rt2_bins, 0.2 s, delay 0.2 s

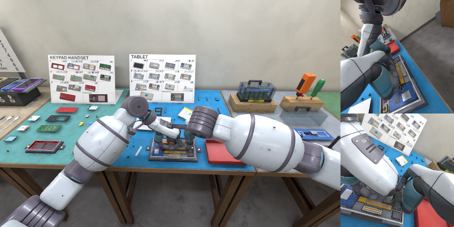R 718 -59 30, 0 8 -100, 99 -14 -1, 0, tips 24 45 134, 27 70 136, 9 56 78. L 690 20 15, 0 -7 -100, 0 100 -7, 0, tips 24 -48 131, 29 -64 133, 9 -56 79. Base. Camera 234 3 557, 80 3 -60, 4 -100 0

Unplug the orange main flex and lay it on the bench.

0 128 128 129 128 128 128 255 128 128 128 128 128 128 128 128 128 128 128 128 128 128 128 254 128 128 128 128 128 128 128 128 128 128 128 128
